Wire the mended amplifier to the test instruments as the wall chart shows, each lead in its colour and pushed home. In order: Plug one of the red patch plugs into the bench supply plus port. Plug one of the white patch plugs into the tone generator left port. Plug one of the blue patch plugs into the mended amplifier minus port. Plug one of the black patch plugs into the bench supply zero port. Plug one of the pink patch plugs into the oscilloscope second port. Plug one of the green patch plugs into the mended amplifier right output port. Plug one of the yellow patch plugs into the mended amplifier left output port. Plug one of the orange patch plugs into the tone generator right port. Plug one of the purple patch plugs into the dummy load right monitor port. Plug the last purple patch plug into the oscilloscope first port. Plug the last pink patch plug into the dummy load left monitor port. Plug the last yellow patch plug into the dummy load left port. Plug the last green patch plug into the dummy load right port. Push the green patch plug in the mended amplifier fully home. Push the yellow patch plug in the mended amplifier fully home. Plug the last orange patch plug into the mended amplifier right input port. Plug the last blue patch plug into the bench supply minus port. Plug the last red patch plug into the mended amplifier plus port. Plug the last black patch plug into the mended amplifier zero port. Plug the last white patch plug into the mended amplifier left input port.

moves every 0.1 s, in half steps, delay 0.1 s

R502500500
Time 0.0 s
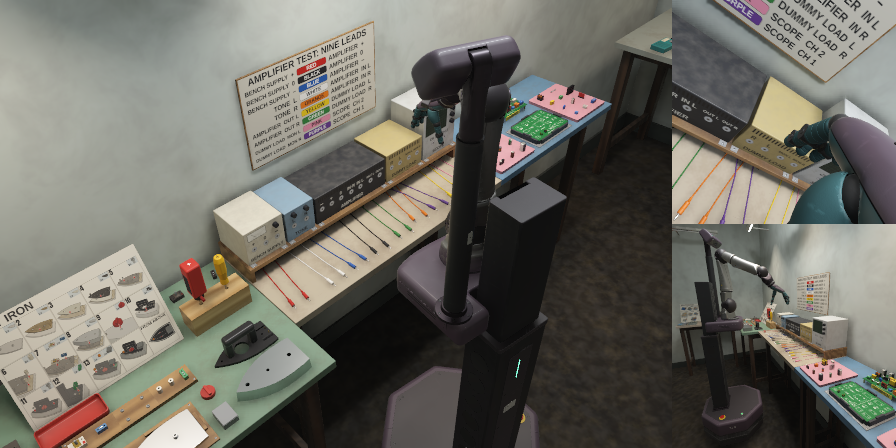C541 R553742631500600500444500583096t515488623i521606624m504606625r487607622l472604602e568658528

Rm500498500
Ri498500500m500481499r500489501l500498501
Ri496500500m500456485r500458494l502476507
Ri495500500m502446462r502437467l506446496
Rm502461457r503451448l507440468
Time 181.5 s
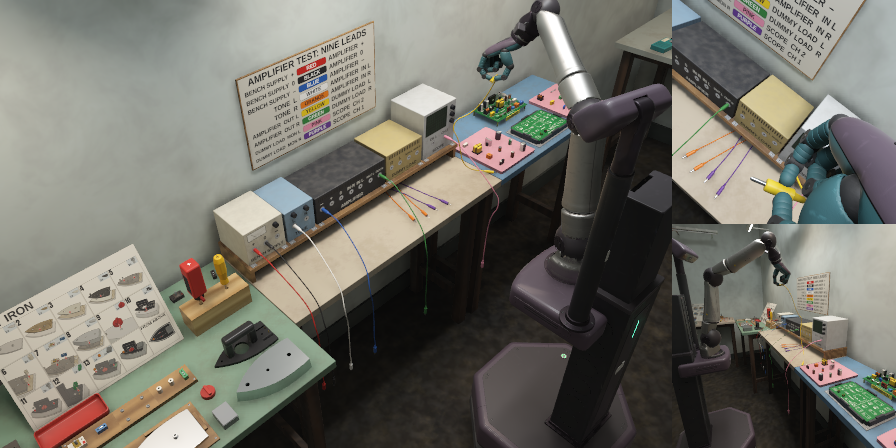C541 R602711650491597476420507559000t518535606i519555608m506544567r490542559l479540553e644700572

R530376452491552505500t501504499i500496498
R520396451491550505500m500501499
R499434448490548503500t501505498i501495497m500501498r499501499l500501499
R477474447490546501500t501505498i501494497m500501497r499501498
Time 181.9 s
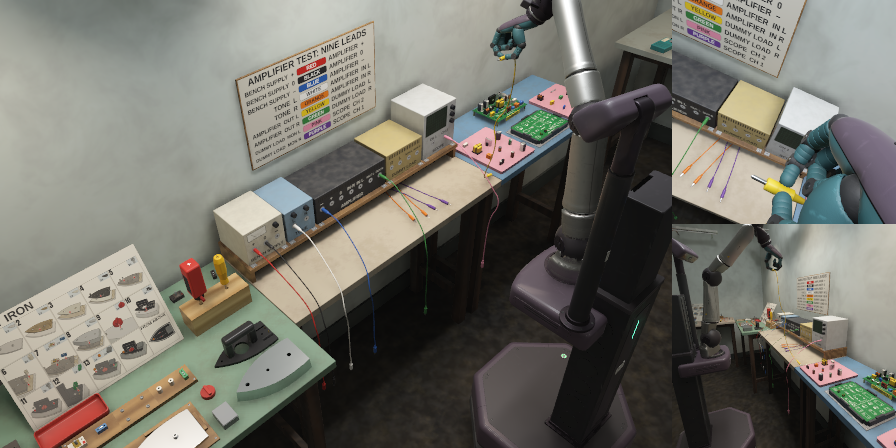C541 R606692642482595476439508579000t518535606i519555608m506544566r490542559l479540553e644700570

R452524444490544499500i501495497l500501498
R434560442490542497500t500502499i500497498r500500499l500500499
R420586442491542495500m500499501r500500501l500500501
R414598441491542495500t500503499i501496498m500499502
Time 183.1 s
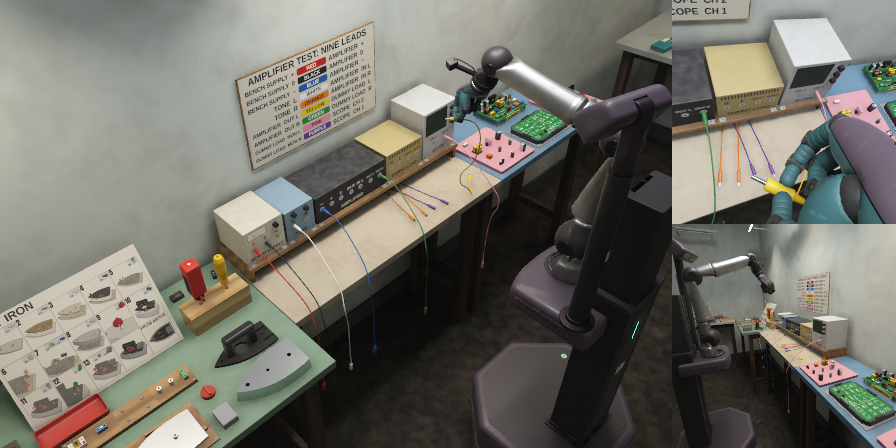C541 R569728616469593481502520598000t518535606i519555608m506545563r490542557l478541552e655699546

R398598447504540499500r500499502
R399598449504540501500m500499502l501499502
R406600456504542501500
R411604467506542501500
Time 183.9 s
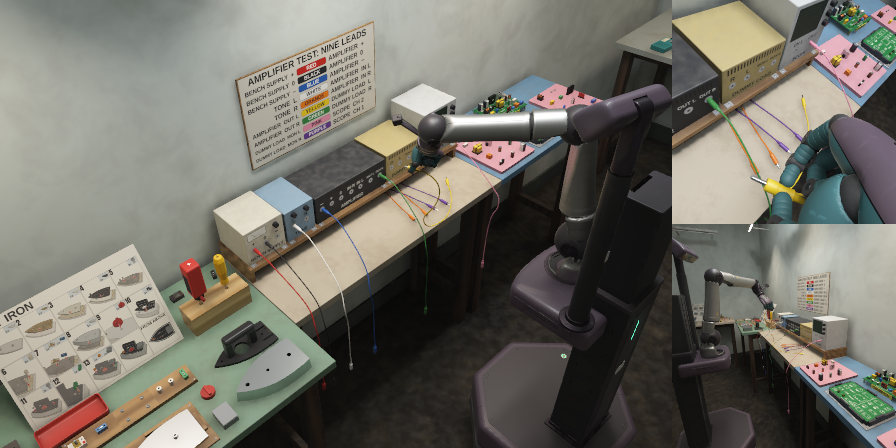C541 R538763607466594504548514586000t518535606i519555608m506544566r490541559l479540553e632701567

R452614536512542502500
R455610544514536502500
R459606554512530502500
R461600559512526502500
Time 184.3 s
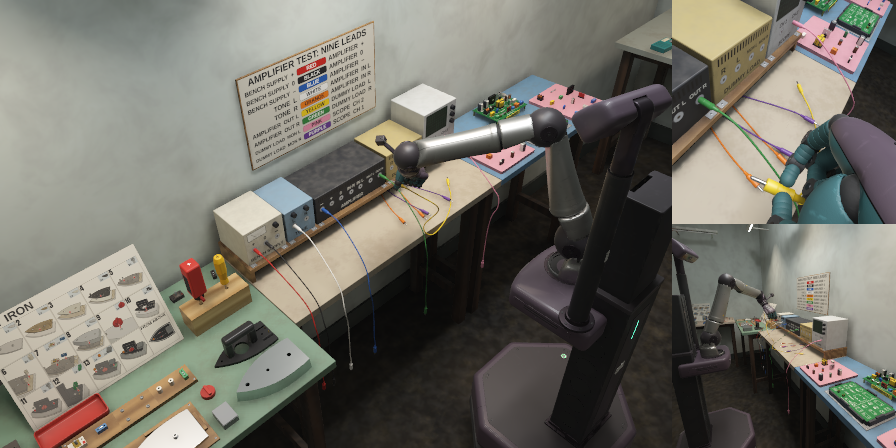C541 R530781613468593518565509575000t518535606i519555608m506544566r490541559l479540553e615707574

R460592566510522503500
R459584570510518503500
R465570571510514499500
R475556572513510492500i501496498m500500501r500500501
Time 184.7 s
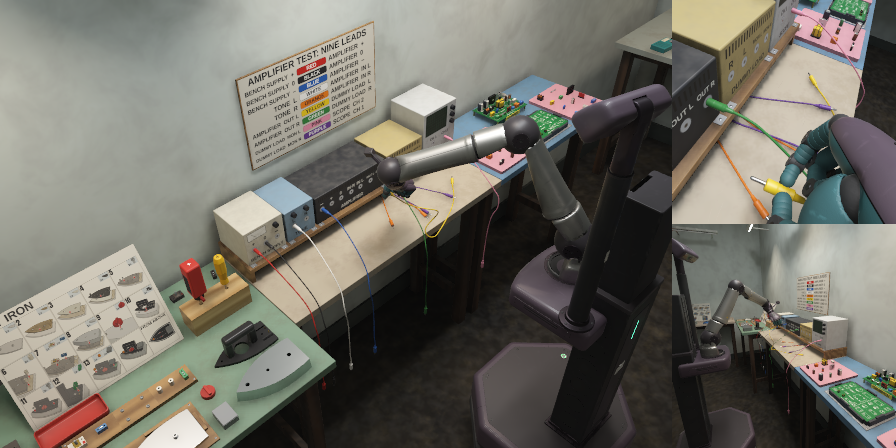C541 R524793623469592525573506569000t518535606i519555608m506544566r490541559l479540553e605714578

R495538569518506484500t500504499m500501500r500501500
R510524563521502477500t500503499
R516512544518502480500i500497498
Rm500500501
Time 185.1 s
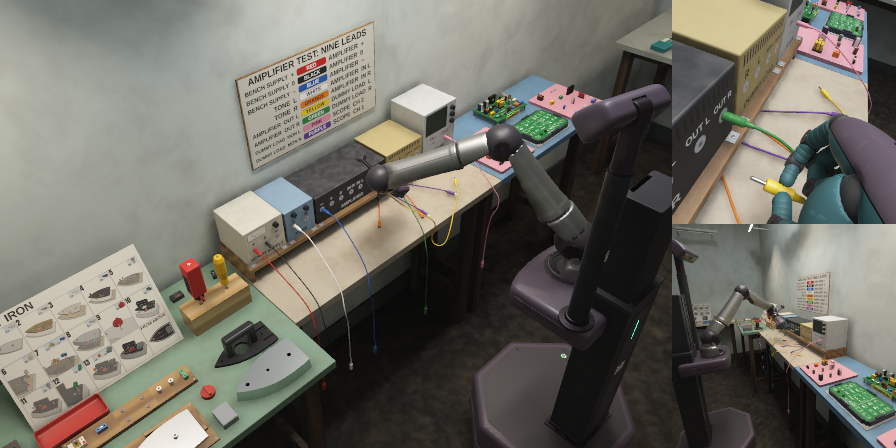C541 R523800634478591534575493566000t518535606i519555608m506544566r490542559l479540554e596721581

R507500509505500495500r500499500
hold
R504500499502500500500
R502498500
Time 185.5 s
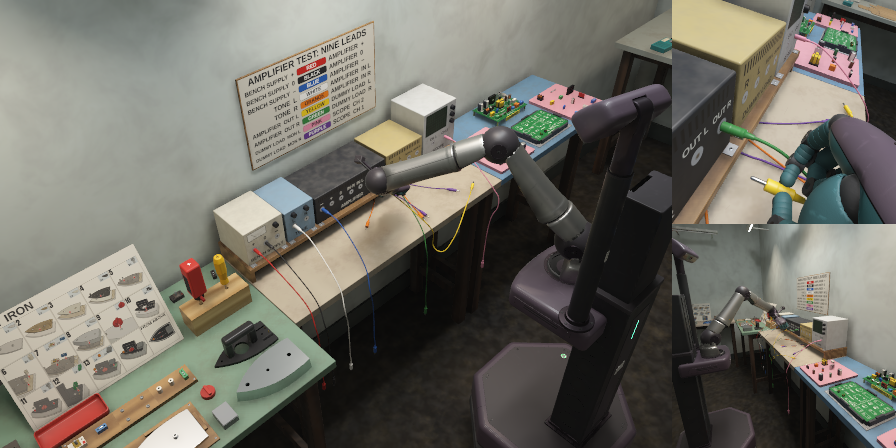C541 R524800636482591538575488566000t518535606i519555608m506544567r490541559l479540554e594723581

hold
R502498500
R501500504i501496498
R488500518496504497500m500500499r500501499
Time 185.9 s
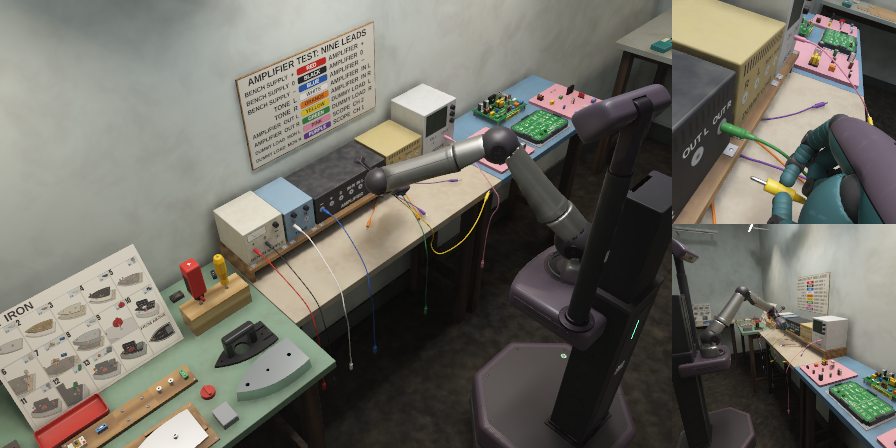C541 R524800636482591538575488565000t518535606i519555608m506544567r490541559l479540554e594723581

R474500534491506493500t501504499l500501499
R464500547487510490500
R462500547487510490500m500500499r500500499
R474500536489506491500
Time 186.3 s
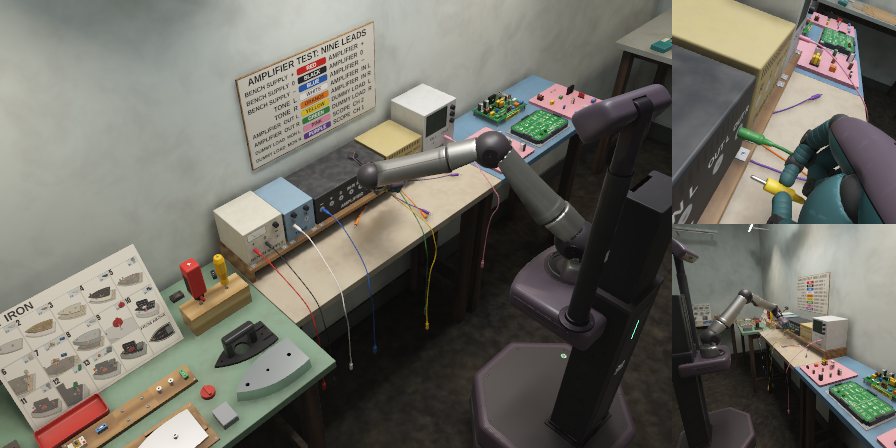C541 R520800641487593534577488563000t518536606i519555608m506544566r490542558l478541553e590728584

Ri501495497m500500499l500500499
R497498508r500501499
R500498502500500500500
hold
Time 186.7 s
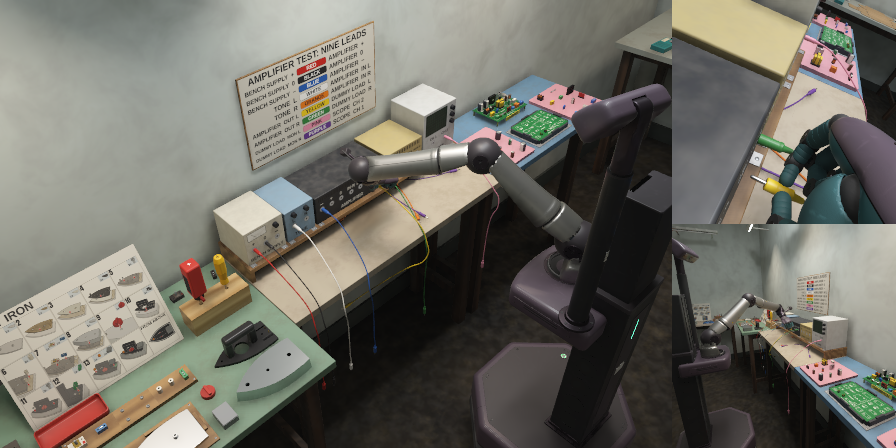C541 R517801644490595531577488562000t518536607i519555608m506544565r490543557l478541552e586734586

R502498500
hold
R500498502
R497496504
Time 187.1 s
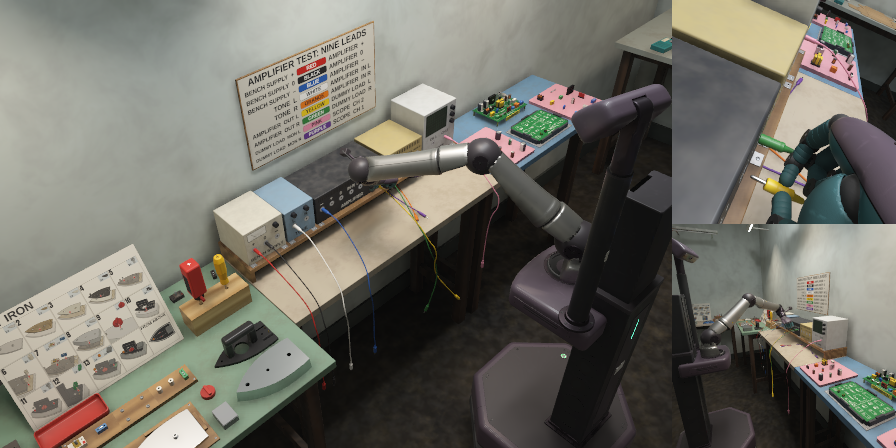C541 R517801644490595531577488562000t518536607i519555608m506544565r490543557l478541552e585734586

R493496509
R491494509
R495496509
R497496506
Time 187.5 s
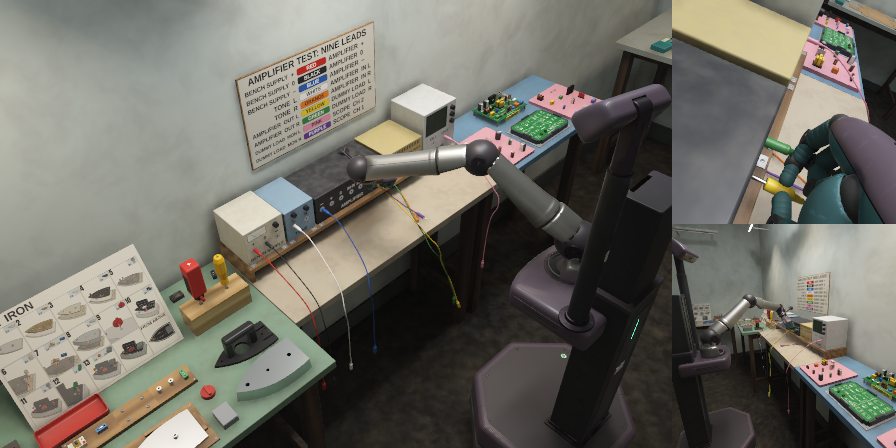C541 R516800645490595531577488562000t518535607i519555608m506544565r490543557l478541552e584736586

hold
hold
Rt501504498
Rt501505497i501494496m500501499
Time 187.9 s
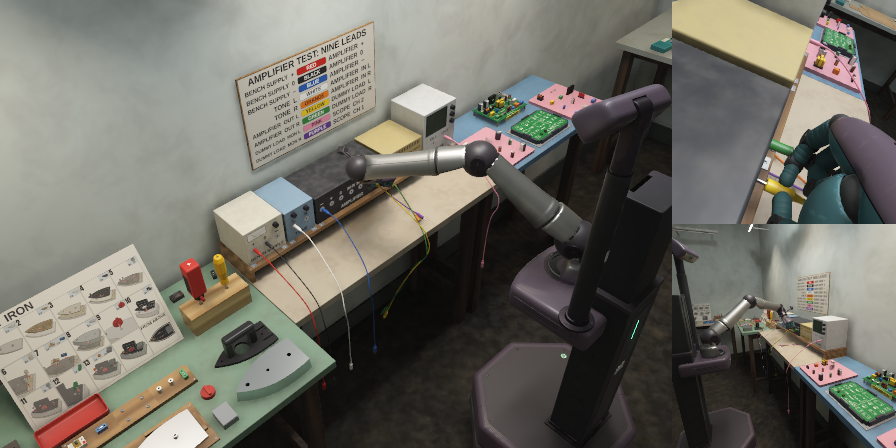C541 R515800646490595531577488562000t518536607i519555608m506544565r490543557l478541552e584736587

Rt501506497i501493496r499500499
Rt501508496i501491495
R500496502t502514492i503486491
R497496504t503519489i504483488
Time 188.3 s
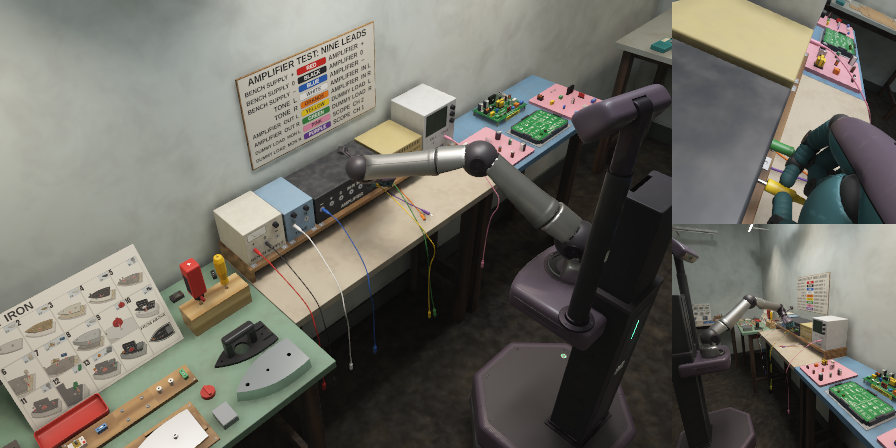C541 R515800646490595531577488562000t518536606i519555608m506545564r489543557l478541552e584737587

R493496507t503519488i504482487
R489498511t503520487i504481486m500500499
R487498512l500501499
R485498512
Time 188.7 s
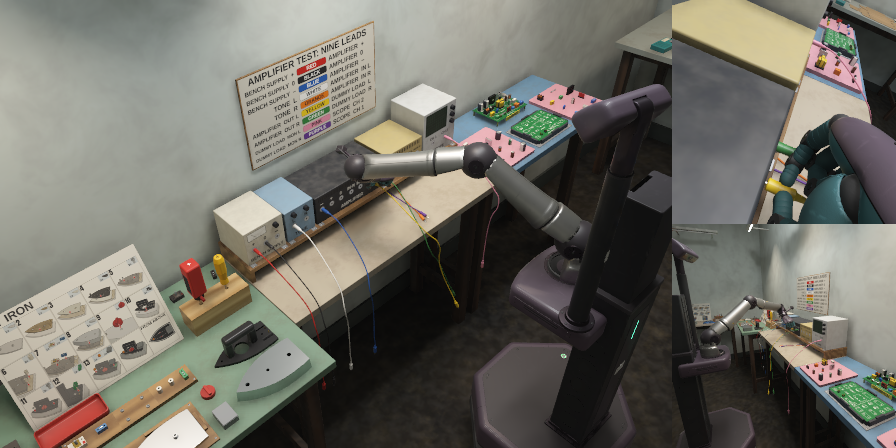C541 R514800647490595531577488562000t517537606i519555608m506545563r489543556l478541552e583738587

R487498512
R489496511
R489496509
R489498507
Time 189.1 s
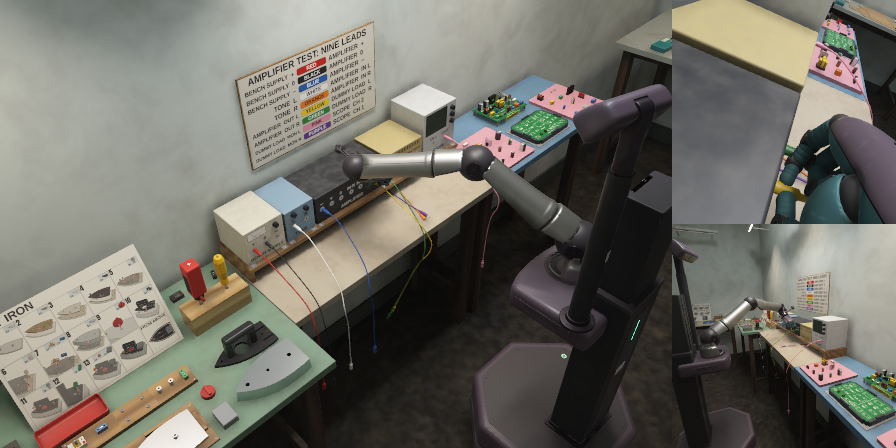C541 R513800648490595531578487562000t515537606i519556609m507545563r489543556l478542551e581740587

R490498503
R491500505
hold
R495500509
